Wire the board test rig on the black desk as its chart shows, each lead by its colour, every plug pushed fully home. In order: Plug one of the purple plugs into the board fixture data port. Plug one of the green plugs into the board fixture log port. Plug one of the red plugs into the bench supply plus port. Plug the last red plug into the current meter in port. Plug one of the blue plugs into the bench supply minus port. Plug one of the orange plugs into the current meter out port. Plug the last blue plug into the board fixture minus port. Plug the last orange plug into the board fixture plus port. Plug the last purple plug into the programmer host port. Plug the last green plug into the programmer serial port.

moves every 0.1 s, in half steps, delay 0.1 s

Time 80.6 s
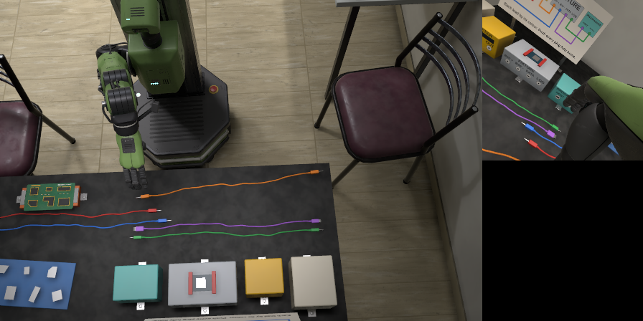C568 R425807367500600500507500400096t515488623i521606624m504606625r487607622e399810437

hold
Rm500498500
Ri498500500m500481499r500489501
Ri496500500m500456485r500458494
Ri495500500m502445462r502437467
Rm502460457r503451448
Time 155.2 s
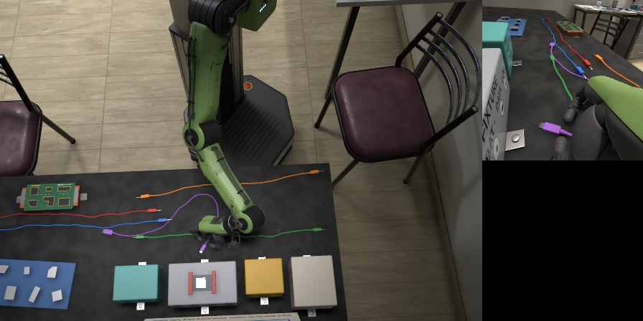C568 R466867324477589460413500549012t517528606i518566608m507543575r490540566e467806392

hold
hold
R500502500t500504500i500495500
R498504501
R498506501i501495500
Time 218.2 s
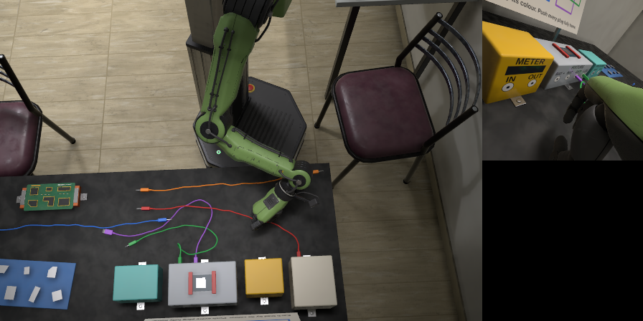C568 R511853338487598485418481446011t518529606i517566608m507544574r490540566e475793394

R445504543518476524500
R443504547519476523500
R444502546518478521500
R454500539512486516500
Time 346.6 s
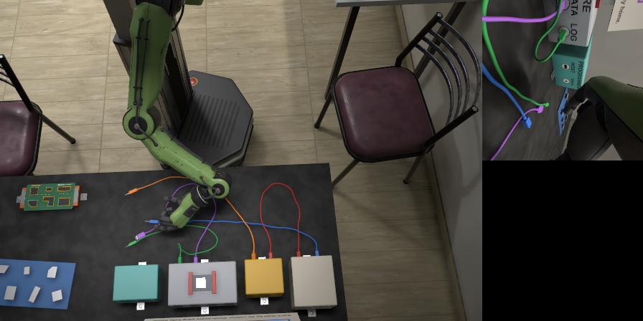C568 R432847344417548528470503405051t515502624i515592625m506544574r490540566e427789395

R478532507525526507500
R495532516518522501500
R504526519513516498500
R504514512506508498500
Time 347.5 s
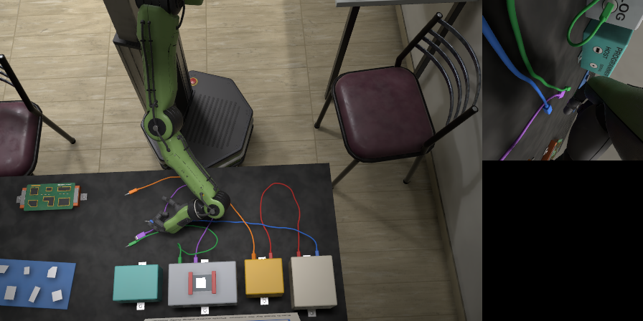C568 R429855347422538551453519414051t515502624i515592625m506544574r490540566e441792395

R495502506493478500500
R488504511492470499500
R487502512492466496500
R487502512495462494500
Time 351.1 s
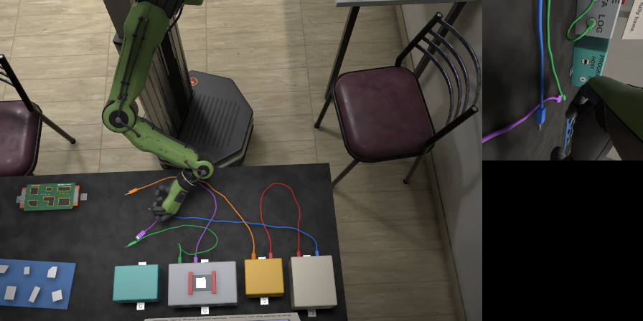C568 R424855353414550510492506401025t516518608i517572608m506544574r490540566e411787400

R497508490489516495500t501506499i501496500
R499512491489516495500t499499500i500498500
R498514494491516494500t500503498i501492496m500500498r500500498
R499516496494512495500t500502500i500499500m500499500r500499500
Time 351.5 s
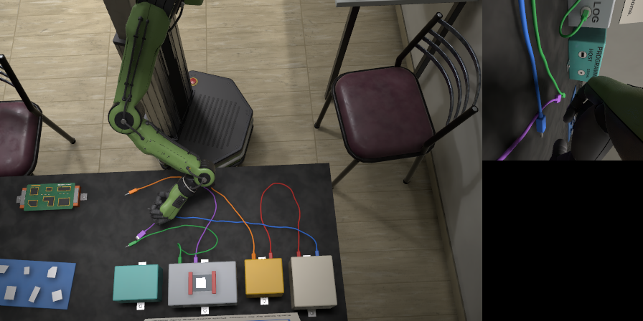C568 R424858351418554517478498402015t517524606i518565607m506544574r490541565e416790400

R500518497498508497500t501503500r500500501
R500520500500506497500t500504499i500498500m499500500r500500501
R500520500501504494500t500501500i499501500m500501500
R500518500i500502501
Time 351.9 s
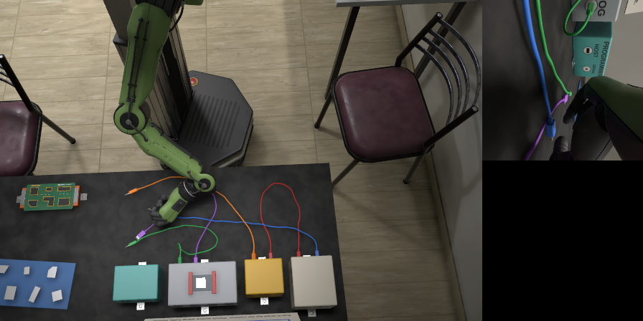C568 R424861351420557521474498404010t517529605i518563607m506543574r490540566e419792401

R500514500500500497500t500499501m500500501
R500512500500500497500
R500510500
R501508502502500499500
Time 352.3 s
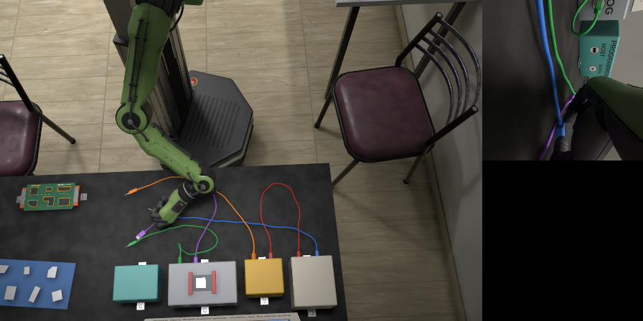C568 R424864351422558521473499404012t517528606i518566608m506543574r490540566e420793401

R501506502
R500504500
R500502500
R500502500500500500500
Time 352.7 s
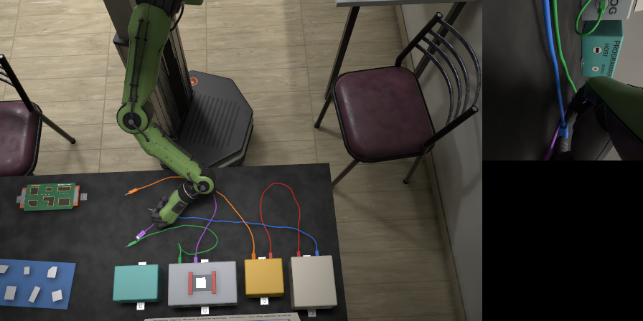C568 R424865351422559522473500404012t517528606i518566608m506543574r490540566e420793402

hold
Rt501504500i500495500
R503502500t501505500
R503504500i501495500
R503504500502500499500i501494499
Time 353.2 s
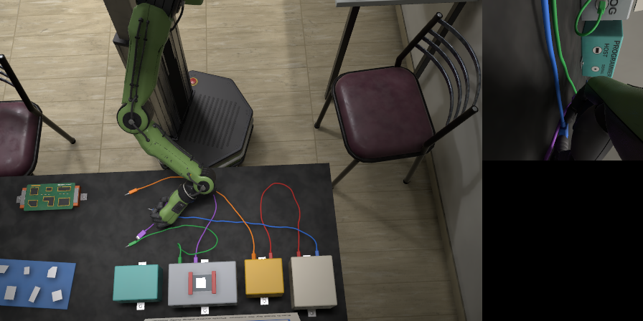C568 R424865351422559522473500404008t517531606i517564609m506543574r490540566e420793402

Ri501494499
R503506500t500502500i501494499
Rt500502500i501494499
R502506503t500503500i501494499
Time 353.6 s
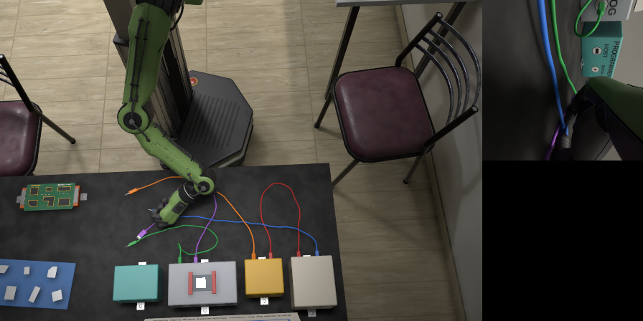C568 R424865351422559522473500404004t517533606i518562609m506543574r490540566e421793402

Ri501494499
Rt500503500i501493499
R500504503
R498490504500500503500t500497500i501495499
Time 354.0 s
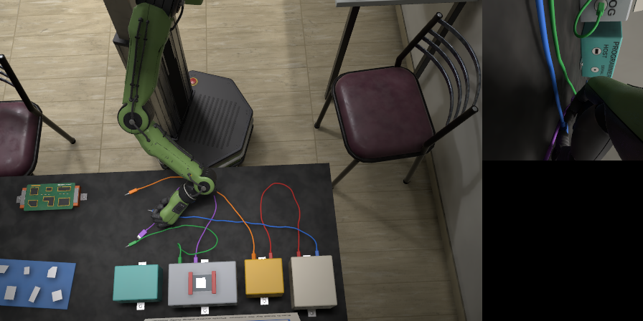C568 R424865350422559522473500404001t517536607i518561609m506543574r490540566e421793401

R498474504498498507500t501505496i502490494m500500499r500500499
R504454499496494508500t502514492i503485490m500500497r500500497
R515444497498490507500t502514493i503487492
R525446494501480504500t501510495i502491494m500500497r500500497
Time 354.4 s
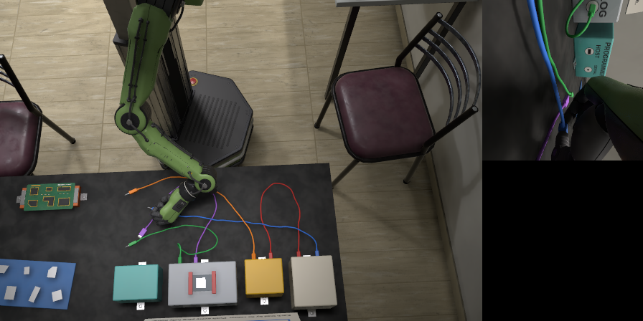C568 R425860351420557519475497403000t518535606i519557608m506543573r490540565e418791400

R530452490507470502500m500500497r500500497
R533462491508464501500m500500497
R535468490510462500500i501490494m500500497r500500497
R536474488510462500500t501509496m500500497
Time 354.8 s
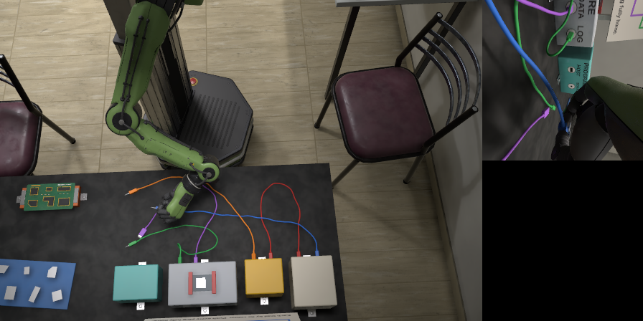C568 R431850348417555503497501400000t518536606i520557609m506543569r490540561e413784396

R536478488510462500500m500500497r500501497
R536484488511462502500
R535486487511462502500m500500497r500501498
R535488487510464503500
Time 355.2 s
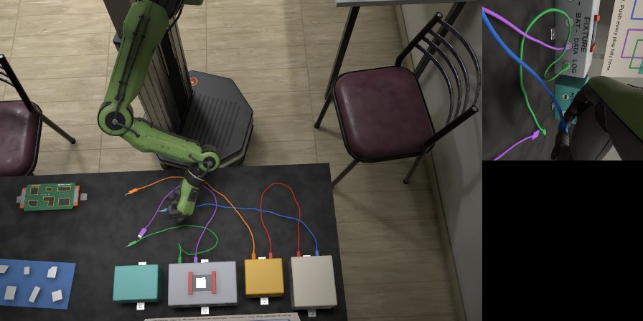C568 R438845345418555486522507403000t518536606i518557609m506543565r490541558e410779393

R535490487510464503500
R535492487511462505500m500502499r500501499
R535492487511462505500
R534494485508462504500
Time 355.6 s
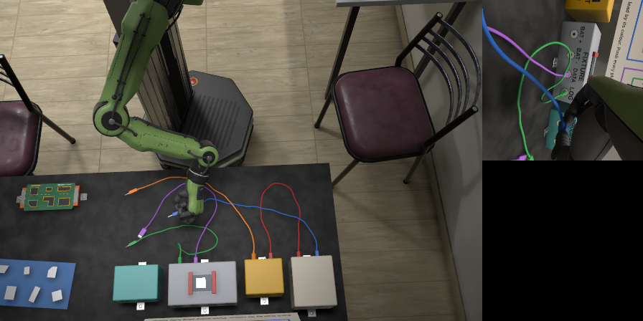C568 R445843342422555468546515413000t518536606i518557608m506544563r490542556e409773390

R532496486509462506500
R532498486509462506500
R531498485508462507500
R530500483508462507500
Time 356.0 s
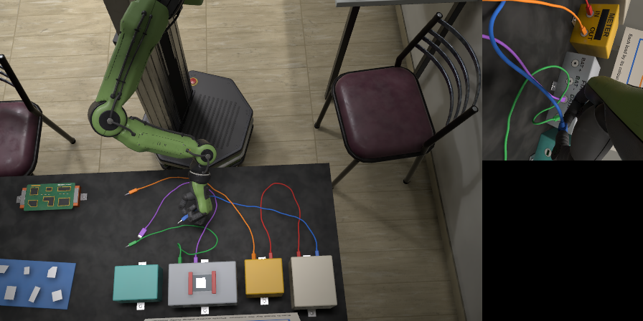C568 R453842338431554452567523430000t518536606i518557608m506545563r490543556e409767386

R530500483508462507500t501510495i502490494r500501500
R530500483508464507500t501509495i502491494
R529502482506464508500
R526504481507462510500
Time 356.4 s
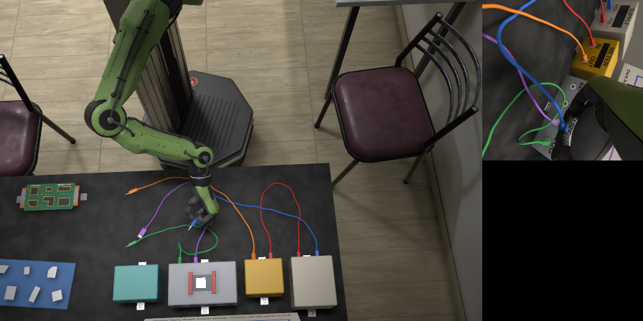C568 R459842334444554437582530452000t518536606i518557608m506545563r490543556e410760383

R527504480507462510500t501510495i502490494
R526504478506462508500t501512493i502488492
R523506478506462508500t501510495i502490494
R521508475506462508500t501512494i500488492
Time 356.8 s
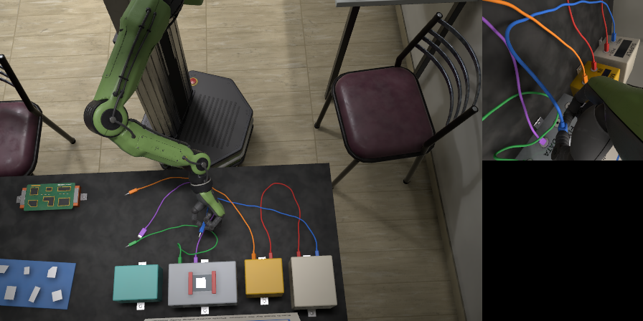C568 R466843329458553426590538477000t518536606i521557608m506545563r490543556e413755380

R519510471503464508500t502514492i498486491
R515510469501472504500t502512493i501488492
R510510473500482500500t502514492i503486491
R505508484t502516490i503484489
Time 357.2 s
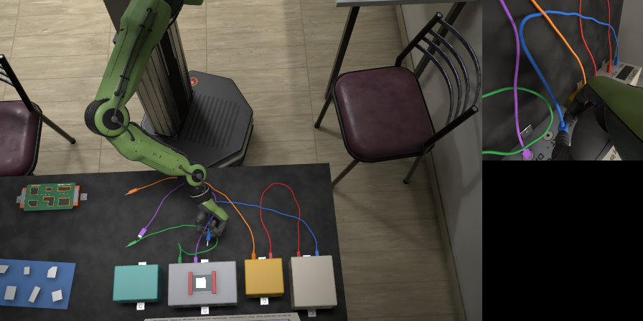C568 R470845323475553419590543500001t518536606i519557609m506545563r490543556e413755380

R502502493499498498500t502512493i502488492m500500499r500500499
Rt502509495i502490494
hold
Rt501509495
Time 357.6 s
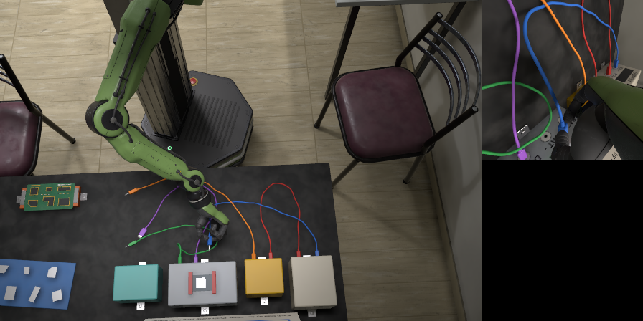C568 R471846321478553418591542503001t518536606i519557609m506545562r490543555e413757380

Rm500500501r500500501
hold
R498500501
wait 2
R500500500500500500500
